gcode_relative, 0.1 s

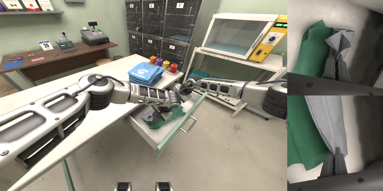R 594 -208 764, 29 26 -92, 68 61 39, 3. L 468 -68 764, 29 26 -92, 68 62 39, 3. Base. Head 0 43. Camera 123 0 1245, 73 0 -68, 0 -100 0

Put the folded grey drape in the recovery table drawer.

T1 G91 G1 X-3.3 Y-3.6 Z-4.6 A-1.4 B1.5 C-0.1 S0.9
T2 G91 G1 X-3.2 Y-3.1 Z-4.8 A-0.9 B1.4 C-0.1 S2.1
